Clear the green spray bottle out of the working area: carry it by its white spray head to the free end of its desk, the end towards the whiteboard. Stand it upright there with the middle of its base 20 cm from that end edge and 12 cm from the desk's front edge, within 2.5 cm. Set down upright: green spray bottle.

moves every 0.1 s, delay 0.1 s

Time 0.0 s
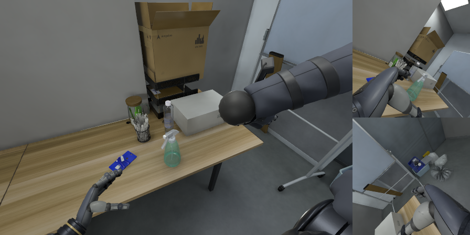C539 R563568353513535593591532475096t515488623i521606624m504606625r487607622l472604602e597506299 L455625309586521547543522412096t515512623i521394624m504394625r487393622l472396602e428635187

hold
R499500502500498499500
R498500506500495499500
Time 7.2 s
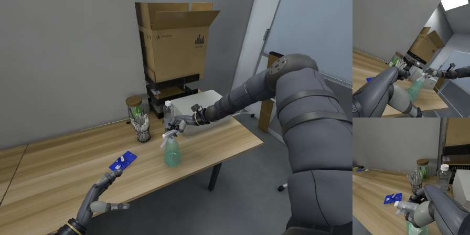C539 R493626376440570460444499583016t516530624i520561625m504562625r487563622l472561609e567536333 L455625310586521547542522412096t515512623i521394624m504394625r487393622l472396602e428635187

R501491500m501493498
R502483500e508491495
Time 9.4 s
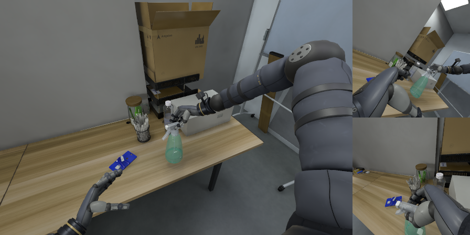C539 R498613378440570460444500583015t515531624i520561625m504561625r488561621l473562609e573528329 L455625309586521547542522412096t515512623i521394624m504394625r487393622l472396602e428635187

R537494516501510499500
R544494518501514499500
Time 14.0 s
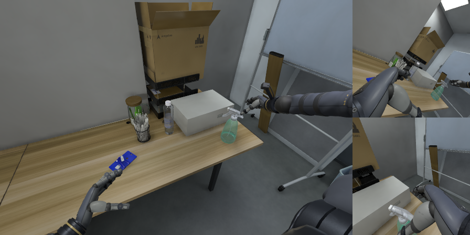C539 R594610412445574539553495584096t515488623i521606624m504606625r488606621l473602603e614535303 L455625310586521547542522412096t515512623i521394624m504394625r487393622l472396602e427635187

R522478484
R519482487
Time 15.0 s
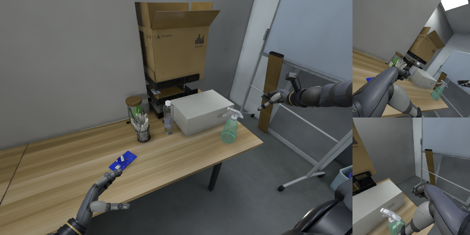C539 R605599404445574539553495584096t515488623i521606624m504606625r488607622l472604602e614525297 L455625310586521547542522412096t515512623i521394624m504394625r487393622l472396602e427635187

hold
hold
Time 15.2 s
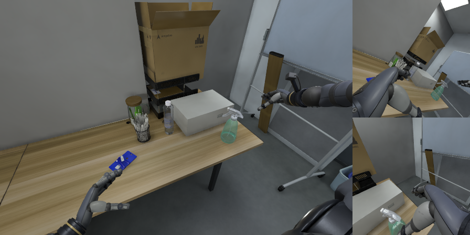C539 R605599404445574539553495584096t515488623i521606624m504606625r488607622l472604602e614525297 L455625310586521547542522412096t515512623i521394624m504394625r487393622l472396602e427635187

hold
hold
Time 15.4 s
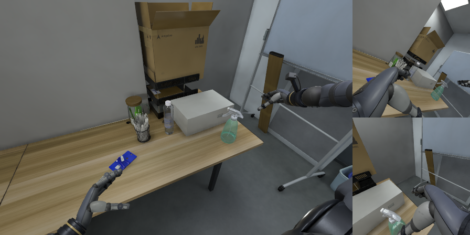C539 R605599404445574539553495584096t515488623i521606624m504606625r488607622l472604602e614525297 L455625309586521547542522412096t515512623i521394624m504394625r487393622l472396602e427635187

done
